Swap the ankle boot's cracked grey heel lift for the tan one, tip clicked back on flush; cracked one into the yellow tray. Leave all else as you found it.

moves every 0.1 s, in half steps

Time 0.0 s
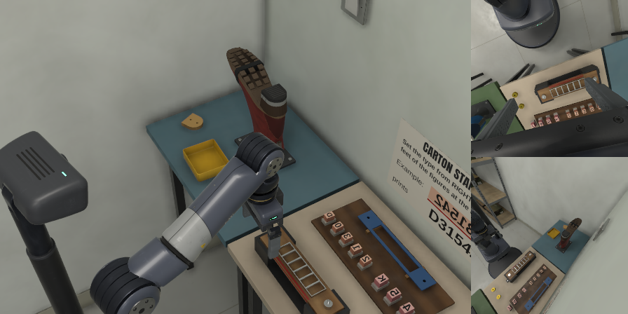C545 R505750438499600500458500591110e446720385

R501500498
R501496498
R499486497e500486500
R498472499e498472499
R500462500e500462500
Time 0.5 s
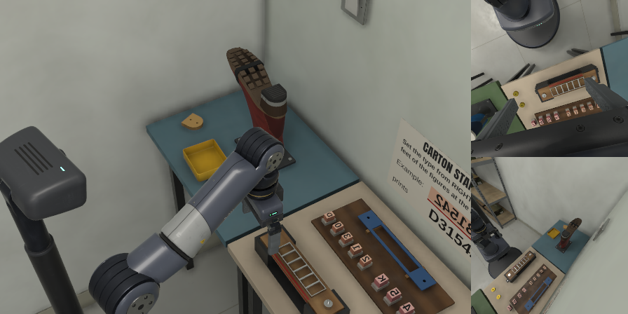C545 R505746438499600500458500591110e446717385

R501452498e502460501
R501448498e503458502
R501454498e502458501
R501460498e500458500
R499458497e500458500
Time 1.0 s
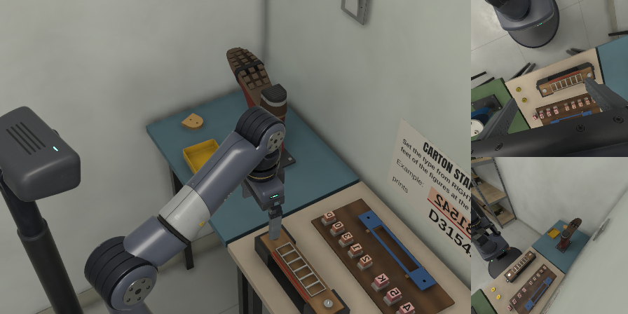C545 R506733438499600500458500591110e447706385

R498456499e500458500
R500458500e500458500
R501460498e500458500
R501460498e500460500
R501458498e500460500
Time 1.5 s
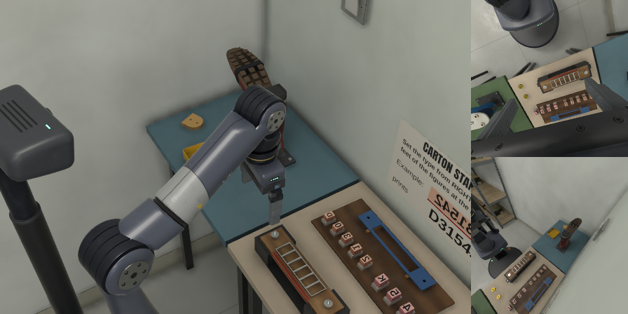C545 R505721438499600500458500591110e447694385

R501460498e500460500
R499460497e498460499
R498464499e498460499
R500474500e498462496
R501488498e497476498
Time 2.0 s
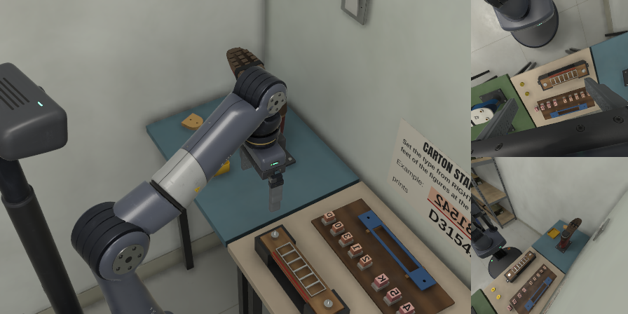C545 R505713438499600500458500591110e447683385

hold
hold
hold
hold
hold
B500503500
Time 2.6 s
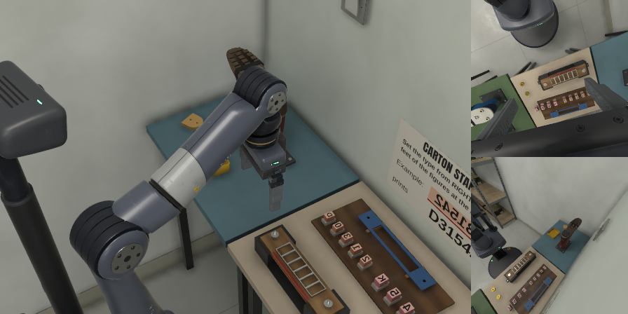C545 R505713438499600500458500591110e446682385

B500510500
B500519500
B501527500
B501535500
B501543500
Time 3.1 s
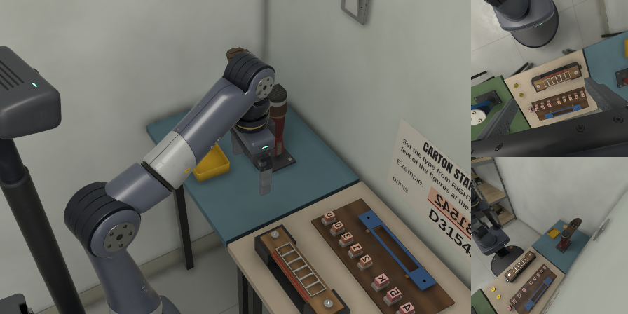C545 R500713451499600500458499591110e442682395

B500550501
B501555501
B501560500
B501565500
B501567500
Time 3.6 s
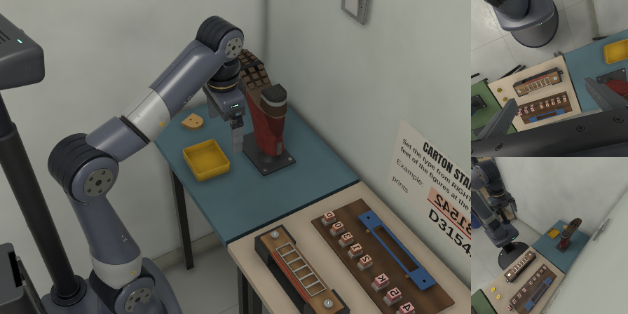C545 R486713481499600500458500591110e429682424

B501568500
R501498498 B501569501
B501569501
B502567500
B502564500
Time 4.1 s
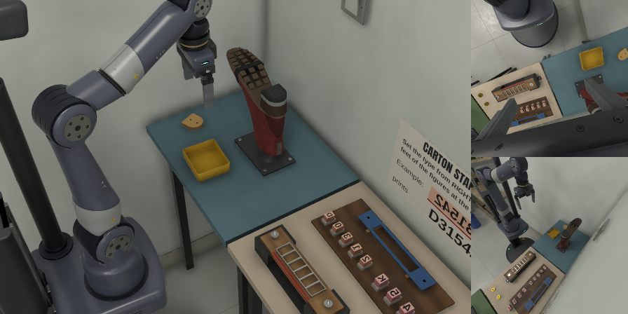C545 R471713515499600500458500591110e414682458

B501560501
B500555501
B501549500
B501541500
B501534500
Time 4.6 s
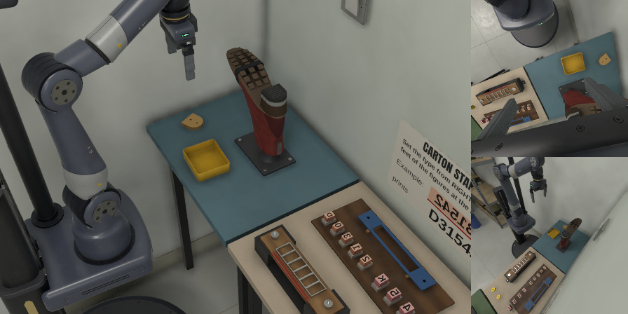C545 R460713540499600500457500591110e402682484

B500527500
B500518500
B500509500
hold
hold
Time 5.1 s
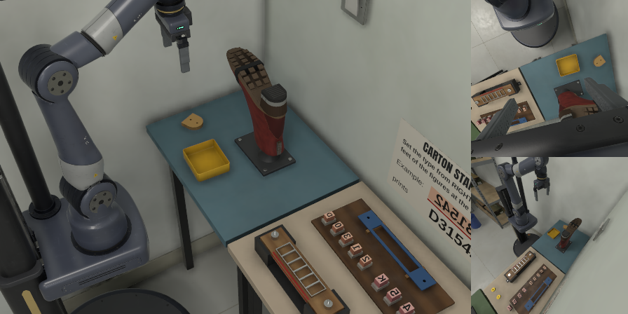C545 R457712546499600500458500591110e398682492

hold
hold
hold
hold
R510504503500494500469
R520510509500486500500
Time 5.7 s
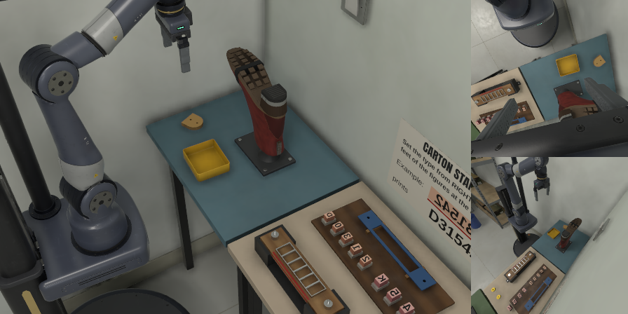C545 R458713546499600500456500590110e399682492

R535516515500478500500
R545520521500470500500
R552524525500464500500
R554528526500464500500
R555528524501464498500
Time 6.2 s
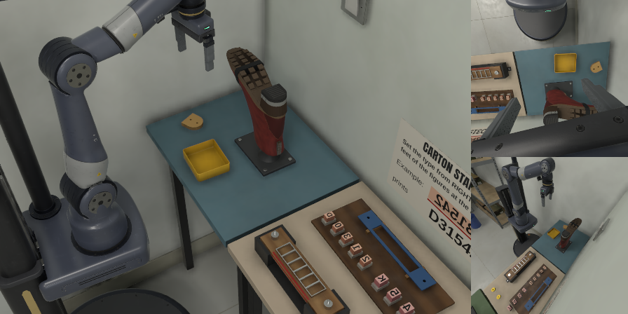C545 R470719552499600500433499574097e408683500

R555528524501462498500
R554528526501462498500
R554528526500464500500
R552528525500464500500
R552530525500462500500
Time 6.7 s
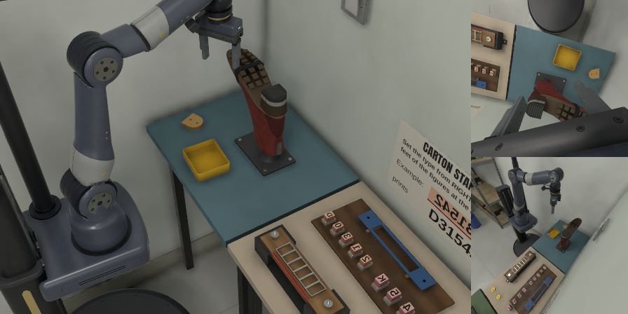C545 R485727560499600500411499546079e420686509

R551530524501462498500
R552532525501462498500
R551532524501464498500
R551532524500464500500
R552532522500462500500
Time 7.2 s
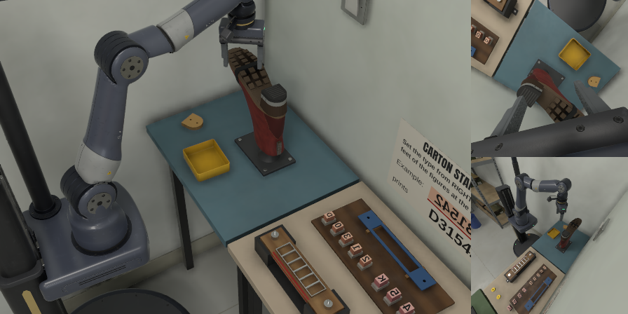C545 R499736568499600500401499512079e433692517

R551534524500462500500
R549536523501464498500
R547538522501464498500
R545540521501462498500
R542544519498462499500
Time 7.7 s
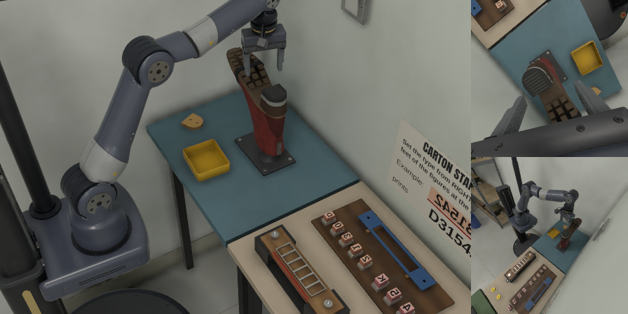C545 R513747575500600500403500476079e445701525

R537544516498466499500
R529544514500468500500
R517536507501476498500
R506524501501484498500
R499510497
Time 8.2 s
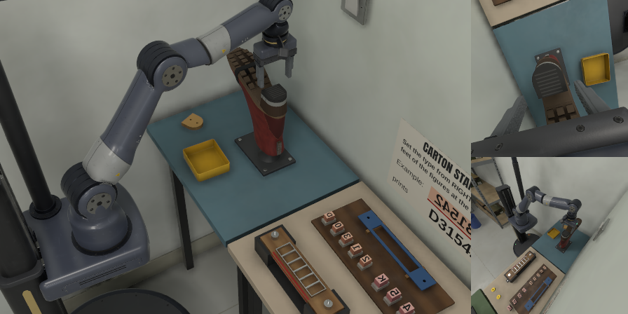C545 R520757578500600500413500452079e451706529

hold
hold
R499498497
R499500497
R500514496
R500528496
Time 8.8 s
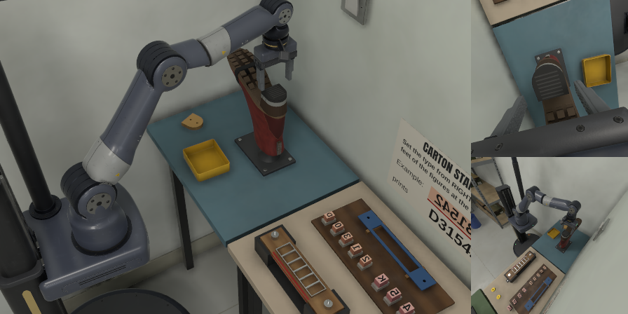C545 R520760578500600500413500451079e451706529

R500540496
R498546496
R498542496
R499532497
R499516497
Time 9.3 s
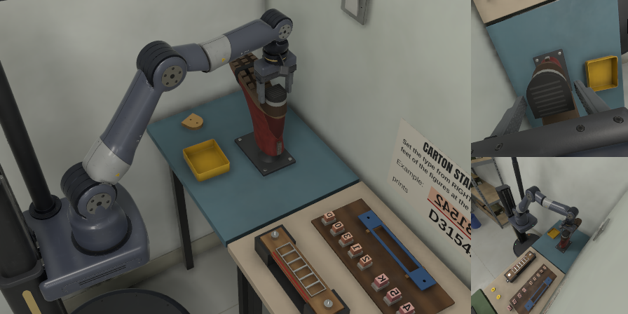C545 R520771578500600500413500451079e451706528

hold
hold
R498498496500500500460
R499498497500500500460
R498498499500500500460
R498498499500500500460
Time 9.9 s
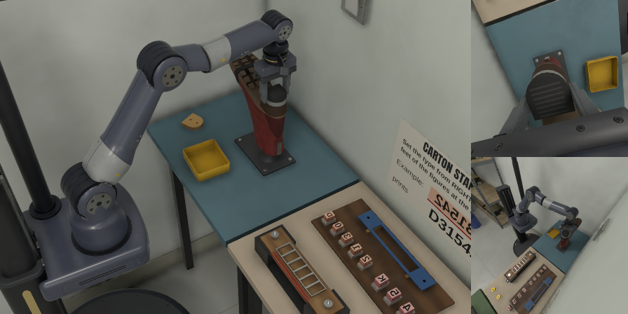C545 R520771577500600500413500451061e451706528

R498498499500500500490
R498498499500500500490
R498498499501500498490
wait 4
R498488499
R498478499
R498466499
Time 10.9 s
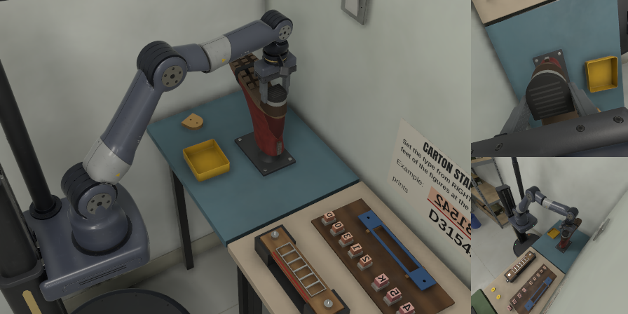C545 R520771577500600499413499451060e451706528

R498454499
R498444499
R497438498502498497500
R488458498500494500500
R473460499499490502500
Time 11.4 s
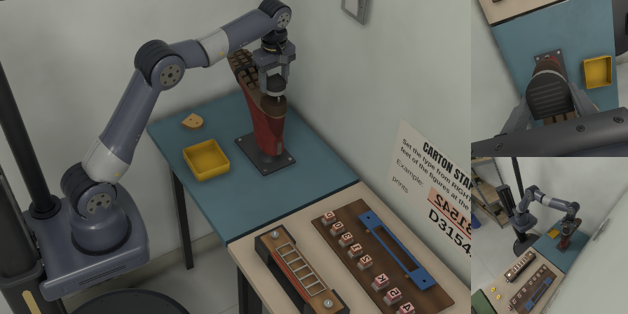C545 R519761578500600500414500449060e449705528

R439466498500484500500
R410480497500478500500
R396502496500476500500
R398526497499476502500
R403546496499478502500
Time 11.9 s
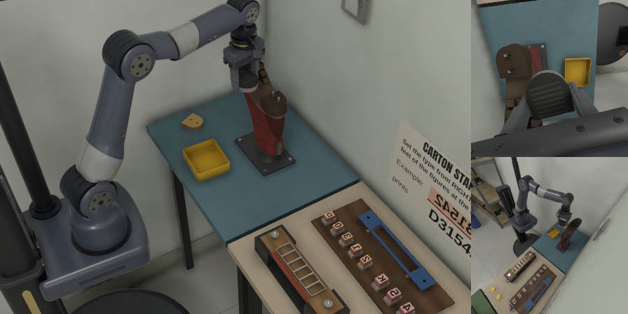C545 R496759577500600500425500434060e433693521

R411560498502478501500
R420572499502476501500
R430580497500476500500
R439588498500476500500
R448592498500476500500
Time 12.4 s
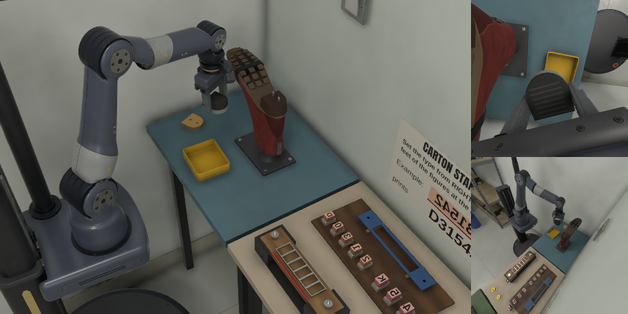C545 R476780577500600500441500419060e423689518

R458598497499476502500
R467600497500476500500
R473602499502476501500
R478602499502478501500
R487600499500478500500
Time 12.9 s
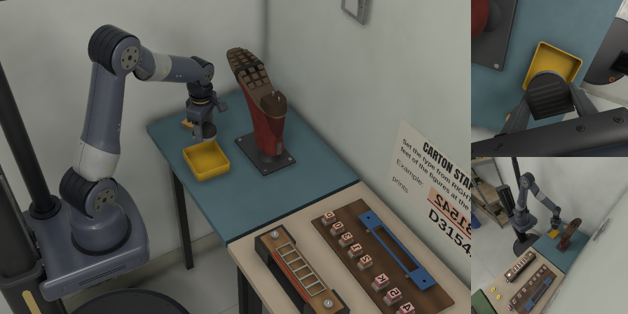C545 R467808577500600500461500408060e427693527

R492590498500480500500
R497568498500484500500
R499544497501490498500
R499520497
R499504497500498500500
